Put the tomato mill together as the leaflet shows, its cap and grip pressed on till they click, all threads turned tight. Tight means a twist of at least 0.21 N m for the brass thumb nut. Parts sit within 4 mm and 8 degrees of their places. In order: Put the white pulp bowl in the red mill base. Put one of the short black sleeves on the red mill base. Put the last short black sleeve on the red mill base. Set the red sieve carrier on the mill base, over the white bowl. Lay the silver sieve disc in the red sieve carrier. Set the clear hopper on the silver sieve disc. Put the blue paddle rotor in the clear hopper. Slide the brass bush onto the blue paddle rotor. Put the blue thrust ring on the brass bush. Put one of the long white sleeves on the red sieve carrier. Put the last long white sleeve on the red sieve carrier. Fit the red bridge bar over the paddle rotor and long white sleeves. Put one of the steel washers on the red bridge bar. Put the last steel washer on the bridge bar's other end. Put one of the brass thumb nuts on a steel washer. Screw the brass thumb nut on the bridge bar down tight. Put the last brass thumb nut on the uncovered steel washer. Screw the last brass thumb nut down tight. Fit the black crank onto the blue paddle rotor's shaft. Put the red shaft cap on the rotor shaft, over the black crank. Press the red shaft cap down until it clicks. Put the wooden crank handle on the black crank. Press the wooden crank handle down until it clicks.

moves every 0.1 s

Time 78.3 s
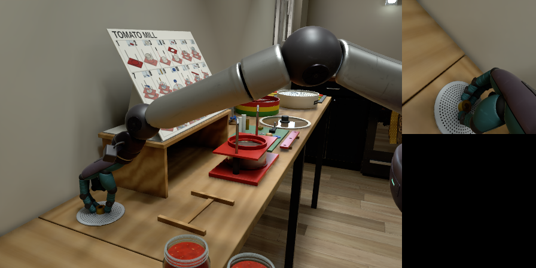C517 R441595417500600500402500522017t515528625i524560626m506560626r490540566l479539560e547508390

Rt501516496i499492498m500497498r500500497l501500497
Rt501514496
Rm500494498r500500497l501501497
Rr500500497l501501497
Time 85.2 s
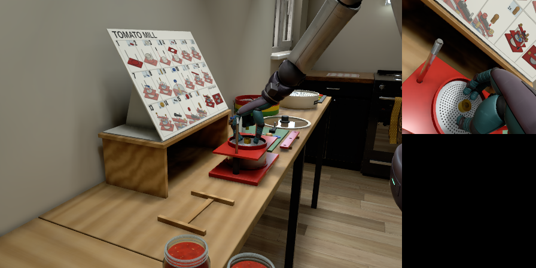C517 R536575487498600499411499545038t515520625i524574625m506572625r490541560l478541555e590458426

Ri499500500m501501500l501498504
Ri500499500r500499505l501499504
R501493500r500500502
R501479500r500500501
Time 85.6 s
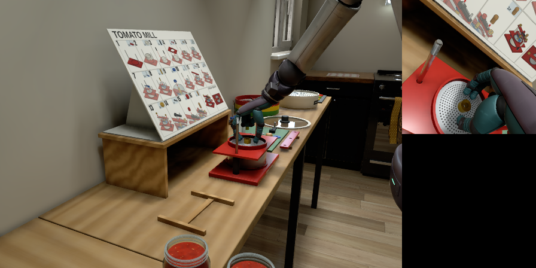C517 R536574487498600499411499545037t515521625i524573625m507573625r490540566l479539559e590458426

R501463500
R502449500
R502442500e522486470
R502440500
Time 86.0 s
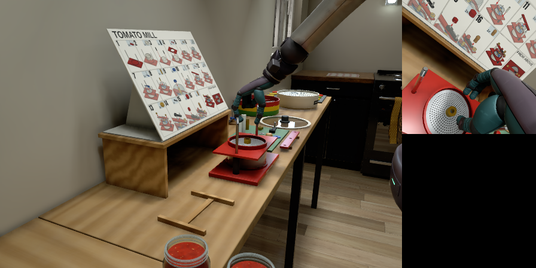C517 R536557487498600499411498545037t515521625i524573625m507573625r490540566l479539559e597453418

R501444500
R501452500
R502464501
R501479501
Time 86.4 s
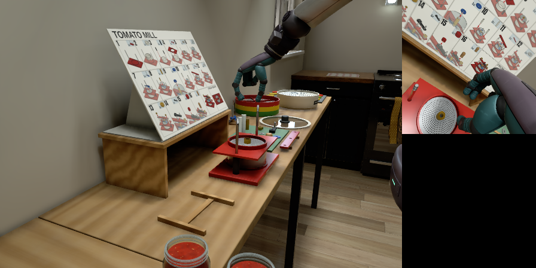C517 R536542487498600499411499545037t515521625i524573625m507573625r490540566l479539559e604450412

R501491500
hold
hold
hold
B500495500
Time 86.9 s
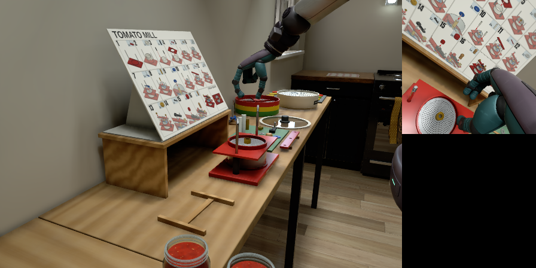C517 R536541487498600499411499545037t515521625i524573625m507573625r490540566l479539559e605450411

B501486500
B503474500
B505462500
B506452500
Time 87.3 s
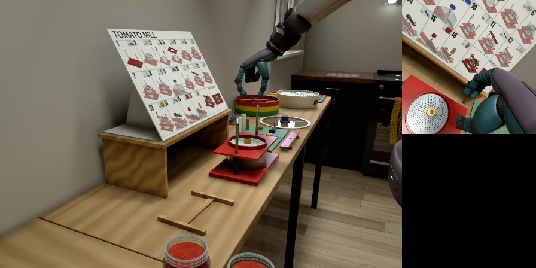C517 R540541496498600499411499545037t515521625i524573625m507573625r490540566l479539559e608450421

B506444500
B506439499
B506435499
B507434500
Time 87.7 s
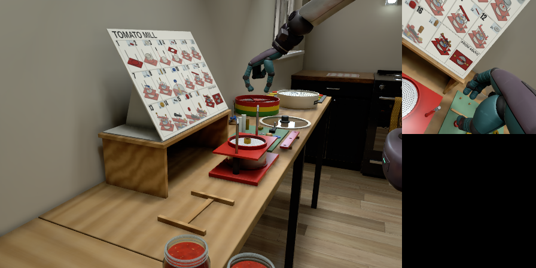C517 R549541521498600499411499545037t515521625i524573625m507573625r490540566l479539559e618450444

B507434500
B507438500
B506443500
B505450500
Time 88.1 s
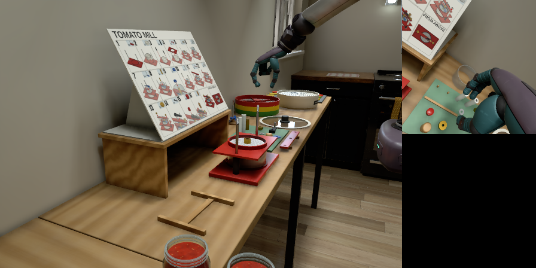C517 R559541546498600499411499545037t515521625i524573625m507573625r490540566l479539559e628450470

B504458499
B504469499
B503481500
B501492501
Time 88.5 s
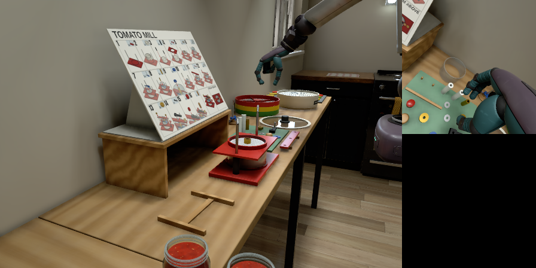C517 R565541560498600499411499545037t515521625i524573625m507573625r490540566l479539559e633450483

hold
hold
hold
hold
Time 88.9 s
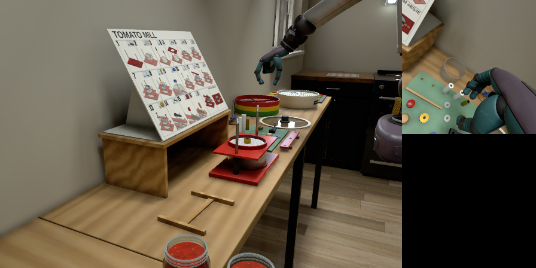C517 R565541559498600499411499545037t515521625i524573625m507573625r490540566l479539559e633450483

hold
hold
hold
R490509503500501500500t500506500i500496500m500495500
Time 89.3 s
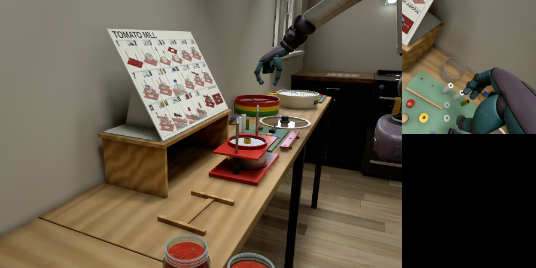C517 R565541559498600499411499545037t515521625i524573625m507573625r490540566l479539559e633450483

R477519506
R464530509500502500500t500505500i500496500m500495500
R457535510500503500500t500501500i499500500m500499500
R456537510501504499500t501508498i499497500m500496499r500500499l500500499
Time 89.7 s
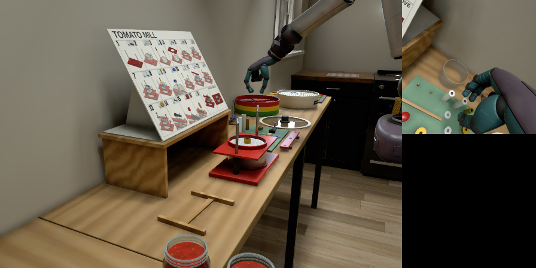C517 R552551563499600499412499547027t515526625i524569625m507568625r490540566l479539559e622454487

R455537511501504500500t500501500i500497500m500499500r500500501l500500501
R455537510501504500500t501507498m500496499r500500499l501500500
R455538511500504500500t500497500m500501500r500500501l501500501e454534512
R457538511500504500500e456537510
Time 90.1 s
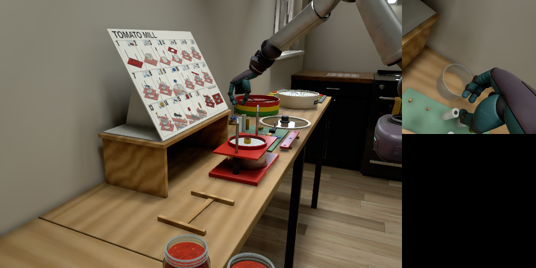C517 R537564566500600499414500552020t516530623i524566625m507565625r490540566l479539559e606464492

R460538510501503500500t499496501m500502501
R470535509501503500500
R480530507
R491520505
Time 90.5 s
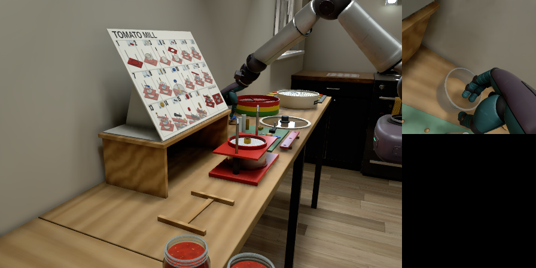C517 R526576569501600500416501554024t515527624i524566625m507567626r490540566l479539560e594476496

hold
hold
hold
hold
R501510499
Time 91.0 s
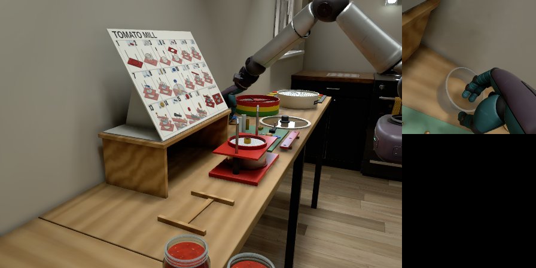C517 R526577570500600500416500554024t515527624i524566625m507567626r490540566l479539560e593477497

R501521499
R501527499
R501524500
R502515500
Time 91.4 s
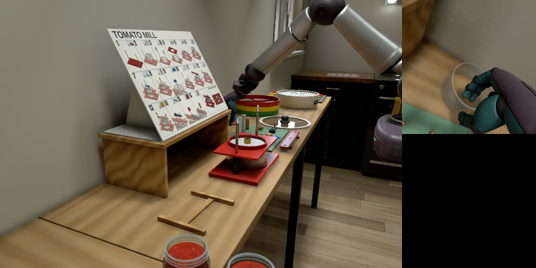C517 R526585570500600500416500554024t515527624i524566625m507567626r490540566l479539560e592480500

hold
hold
hold
Rt500505500i500496500m500494500
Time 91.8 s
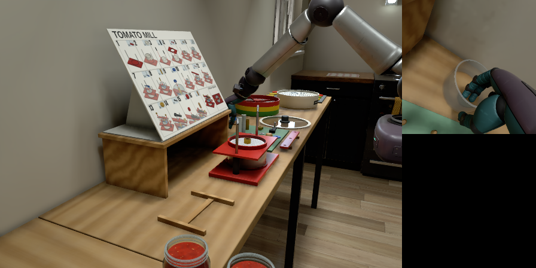C517 R526587569500600500416500554024t515527624i524566625m507567626r490540566l479539560e592480501

hold
Ri500496500m500494499
Rt500504500i500496500m500494499
Ri500496500m500495500
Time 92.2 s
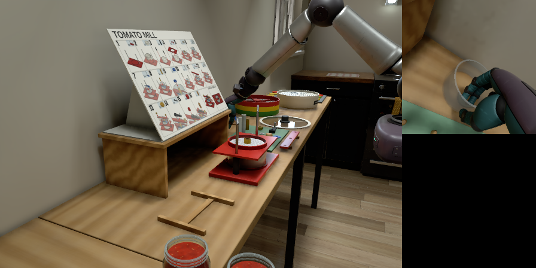C517 R526587569500600500416500554011t515533624i524560625m507558625r490540566l479539560e592480501

Rt500504500i500496500m500496500
Rt500504500i500495500m500495500
Rt500504500i500495500m500495500
Rt500504500i500495500m500495500
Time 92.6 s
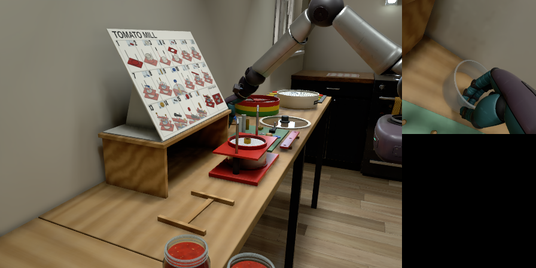C517 R526587569500600500416500554002t515537625i524555625m507554626r490540566l479539560e592480501

Rt500499500i500495500m499500500
Rt501508498i499497499m499496498r500500499l500500499
Rt502516494i498495497m499493496r500500497l500500497
Rt502523491i497493496m499490495
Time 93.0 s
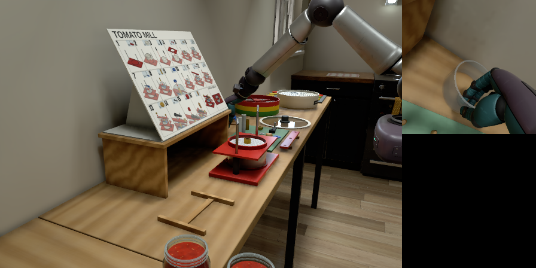C517 R526587569500600500416500554000t515538624i524553625m506553625r490540564l479539558e592480501

Rt502521491i498492496r500500497l501500497
R501499500i498490496m499489494r500500497l501501497
Rr500500497
Rr500500497l500501498
